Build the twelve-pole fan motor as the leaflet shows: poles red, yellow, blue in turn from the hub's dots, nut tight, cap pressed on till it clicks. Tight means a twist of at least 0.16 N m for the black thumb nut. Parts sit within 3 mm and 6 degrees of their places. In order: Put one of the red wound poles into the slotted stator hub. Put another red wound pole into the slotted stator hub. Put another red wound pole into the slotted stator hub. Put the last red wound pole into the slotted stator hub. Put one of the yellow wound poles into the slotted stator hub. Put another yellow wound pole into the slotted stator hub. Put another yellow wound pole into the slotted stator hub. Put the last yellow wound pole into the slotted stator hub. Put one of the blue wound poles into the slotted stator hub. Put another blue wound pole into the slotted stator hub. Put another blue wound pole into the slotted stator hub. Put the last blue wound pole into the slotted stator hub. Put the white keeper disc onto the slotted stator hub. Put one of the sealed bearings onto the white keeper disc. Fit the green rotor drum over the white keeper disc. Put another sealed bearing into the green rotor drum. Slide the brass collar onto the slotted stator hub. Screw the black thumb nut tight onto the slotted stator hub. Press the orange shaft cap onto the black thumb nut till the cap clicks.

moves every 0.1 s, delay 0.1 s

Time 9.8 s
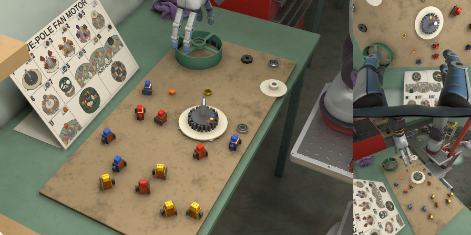C544 R510686525500600500452500412126t518426647i518574647m482574647r482426647e595587504

hold
R498503493500498500500t500504500i500496500m500496500r500504500
R496508483500494500500t500507500i500493500m500493500r500507500
R491516467500488500500t500510500i500490500m500490500r500510500
R487524451500482500500t500510500i500490500m500490500r500510500
R484529439500478500500t500509500i500490500m500490500r500510500
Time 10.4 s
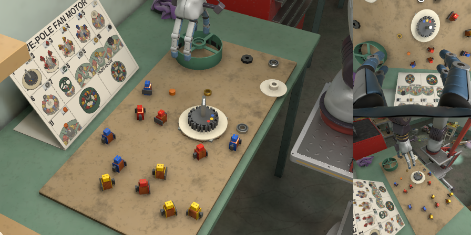C544 R507692513500600500466500406110t518437647i518563647m482563647r482437647e591588501

R484531435500476500500t500507500i500489500m500489500r500511500
R484531435499476500500t500505500i500489500m500489500r500511500
R485530437499477500500t500505500i500489500m500489500r500511500
R488525446499480501500t500506500i500489500m500489500r500511500
R491519460499485501500t500507500i500489500m500489500r500511500
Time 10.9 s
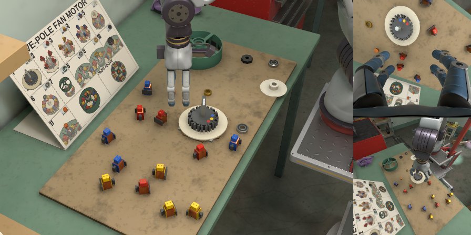C544 R499707481501600501506501400085t518447647i518547647m482547647r482453647e578593491

R494511477499491500500t500508500i500489500m500489500r500511500
Rt500509500i500489500m500489500r500511500
Rt500509500i500488500m500488500r500512500
Rt500509500i500488500m500488500r500512500
R500500500t500509500i500494500m500494500r500506500
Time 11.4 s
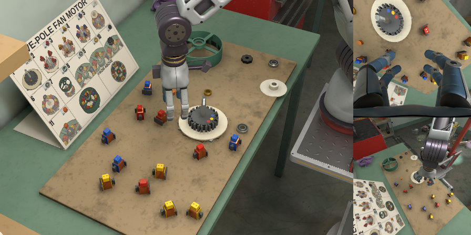C544 R498710475501600500514500401055t518460647i518531647m482531647r482469647e575595489

Rt500510500i500495500m500495500r500505500
Rt500510500i500496500m500496500r500504500 B500505500
Rt500501499i500497499m500497499r500503499 B500518500
Rt500508498i500487496m500487496r500513496 B500535501
Rt500503500i500499500m500499500r500501500 B500546501
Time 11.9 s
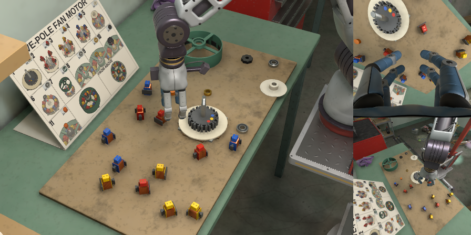C544 R495710469500600500514500401037t518470646i518523646m482523646r482477646e572595483

Rt500504501 B500547501
Rt500502500i500500501m500500501r500500501 B499538501
Rt500502500i500503500m500503500r500497500 B499522501
Ri500502500m500502500r500498500
hold
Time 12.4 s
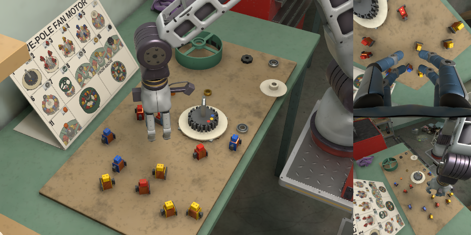C544 R487710454501600500514500401032t518476646i518523646m482523646r482477646e564595468

hold
hold
hold
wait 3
Re502502501
R500499500e503504501
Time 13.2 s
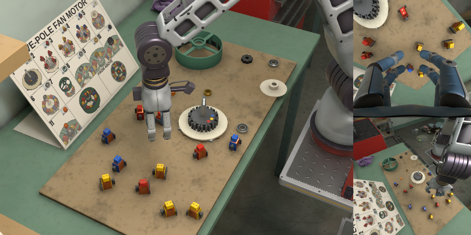C544 R487710455501600500514500401032t518476647i518524646m482524646r482476646e565595469

Re504506502
Re504506502
Re505508502
Re505509503
Re506511503
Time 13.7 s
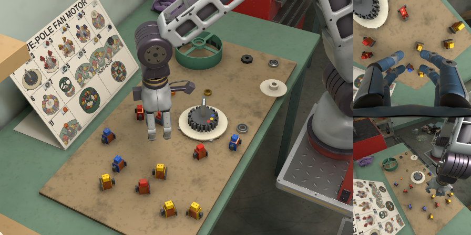C544 R487710455500600500514500401032t518476647i518524646m482524646r482476646e567599470

Re506512503
Re507513503
Re507514503
Re507516503
Re508517503
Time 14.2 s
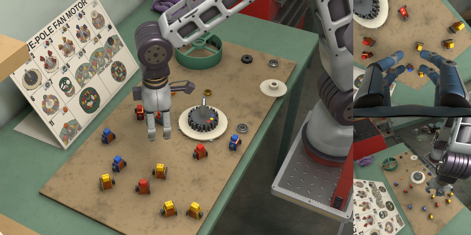C544 R487710455500600500514500401032t518476647i518524646m482524646r482476646e570606472

Re508518503
Re507518503
Re507518503
Re506518503
Re506519502
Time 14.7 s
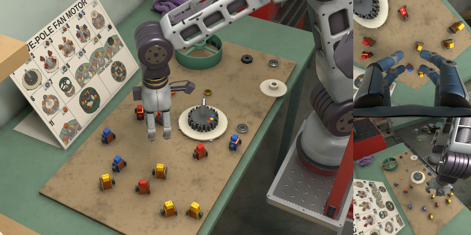C544 R487710455500600500514500401032t518476647i518524646m482524646r482476646e574615473

R500499500e506519502
Re505520502
Re505520502
Re504521501
Re504521501
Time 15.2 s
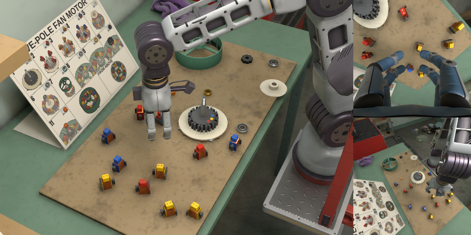C544 R487709455500600500514500401032t518476647i518524646m482524646r482476646e577625474

Re504521501
Re503521501
R500501500e503521500
Re502521500
Re502521500
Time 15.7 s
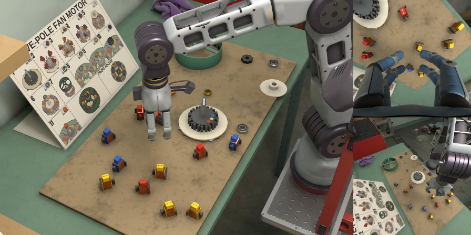C544 R487710455500600500514500401032t518476647i518524646m482524646r482476646e579636475

Re502522500
Re501522499
Re501518499
Re500514499
R500501500e500512499
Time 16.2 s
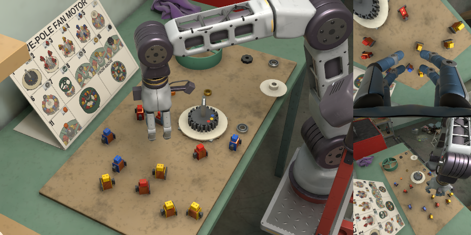C544 R487709455501600500514500401032t518476647i518524646m482524646r482476646e580645474

Re500510499
hold
Re500506499
hold
hold
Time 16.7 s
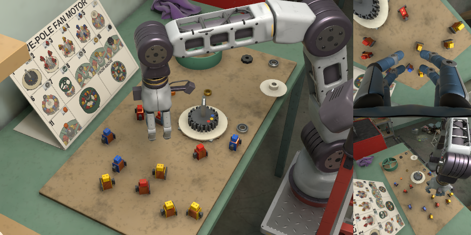C544 R487710455501600500514500401032t518476647i518524646m482524646r482476646e579649474

hold
hold
hold
R495504491499500505500
R489510481499500511500
R482518468498500519500
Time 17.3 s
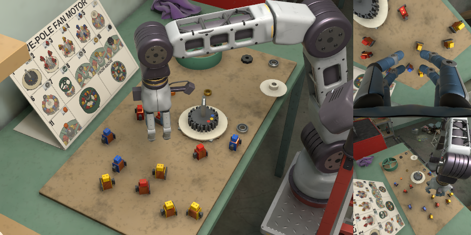C544 R486711453496600499514500401032t518476647i518524646m482524646r482476646e581649474

R477526459497501524500
R478531460496500523500
R482533468497500519500
R490526481498500512500
R496518491499500506500
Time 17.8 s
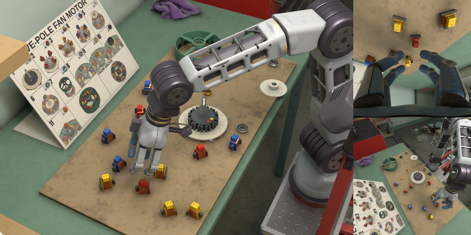C544 R475725435463593495513500401032t518476647i518524646m482524646r482476646e585648471

R499509498
hold
hold
hold
R500504500t500503500i500497500m500497500r500503500
R500508500t500505500i500495500m500495500r500505500
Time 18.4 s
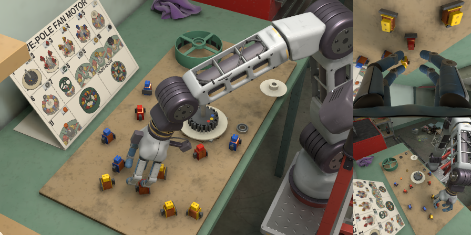C544 R474728434460592495513500401032t518476647i518524646m482524646r482476646e585648471

R500513501t500505500
R500516501499499500500t500505500i500495500m500495500r500505500
R500514500t500505500i500495500m500495500r500505500
R500510500t500505500i500495500m500495500r500505500
Rt500505500i500495500m500495500r500505500
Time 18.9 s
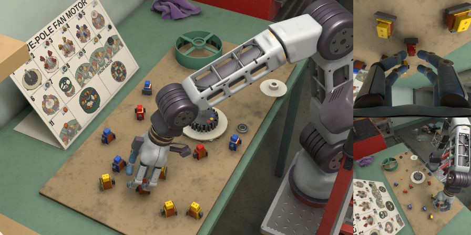C544 R474734434460592494514499401017t518484647i518517647m482517647r482483647e583648471

R500502500t500505500i500495500m500495500r500505500
Rt500504500i500495500m500495500r500505500
Rt500502499i500496499m500497499r500503499
R500499500t500506497i500491496m500493497r500507497
R500498500t500510495i500486493m500489494r500511494
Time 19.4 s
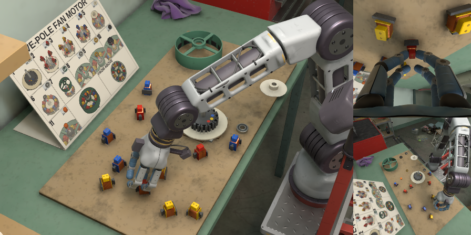C544 R474735434460592494514499401011t518487647i518514647m482511646r482489646e583648471

R500495500i500486493m500489495r500511495
R501490501500501501500t500511495i500485493m500491496r500509496
R505479503500503501500i500485494r500508497
R511467507500506500500
R523460514501512499500
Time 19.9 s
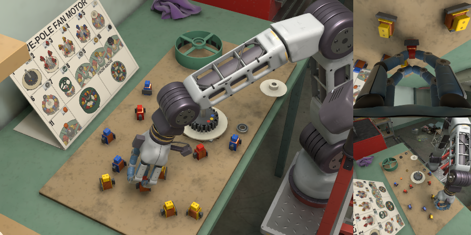C544 R476729435459591495511499401009t518488646i518513646m482506644r482494644e588647472

R533459521501519500500
R542463528500524500500
R546470534500527500500
R547478540500529499500
R547484544500531499500
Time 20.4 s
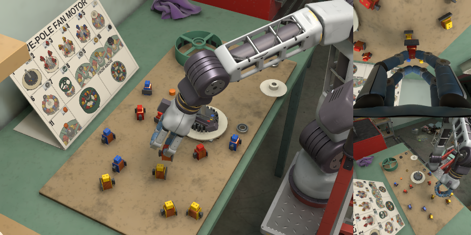C544 R495711449460591510474499403009t518488646i518513646m482506644r482494644e608645480

R545490548501532499500
R543496551501532499500
R538506552501531499500
R534516551500529499500
R527527543500523499500
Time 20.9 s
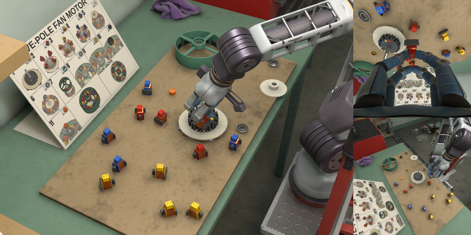C544 R516709474472591529428500430009t518488646i518513646m482506644r482494644e625647485

R520533532501517499500
R511533518501510500500
R505528508501505500500
R501520502
R500513500
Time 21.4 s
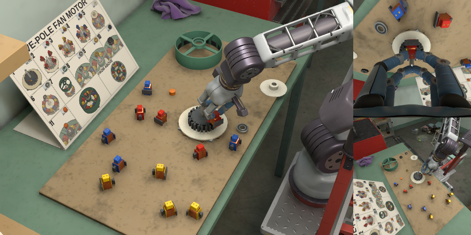C544 R524723486479591535415500448009t518488646i518513646m482506644r482494644e627648484

R500506500
R500502500
hold
hold
R500500501
R499502501
